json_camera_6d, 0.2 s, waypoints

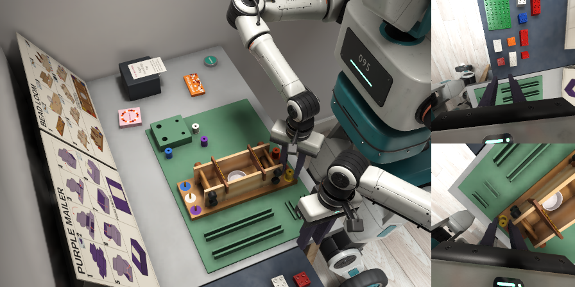R 209 75 1294, 0 63 78, -89 -35 29, 31. L 215 222 1053, -13 67 73, -91 21 -35, 31. Base. Camera 1114, 0 -63 -78
{"right": {"position": [0.209, 0.075, 1.294], "rotation": [-0.458, 0.690, -0.561, -0.889, -0.354, 0.290], "gripper": 0.031}, "left": {"position": [0.215, 0.222, 1.053], "rotation": [0.383, 0.716, -0.584, -0.915, 0.206, -0.347], "gripper": 0.031}, "base": [0.000, 0.000, 0.000]}

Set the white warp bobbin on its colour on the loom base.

{"right": {"position": [0.199, 0.048, 1.271], "rotation": [-0.494, 0.667, -0.558, -0.870, -0.385, 0.310], "gripper": 0.031}, "left": {"position": [0.215, 0.222, 1.053], "rotation": [0.383, 0.716, -0.584, -0.915, 0.206, -0.347], "gripper": 0.031}, "base": [0.000, 0.000, 0.000]}
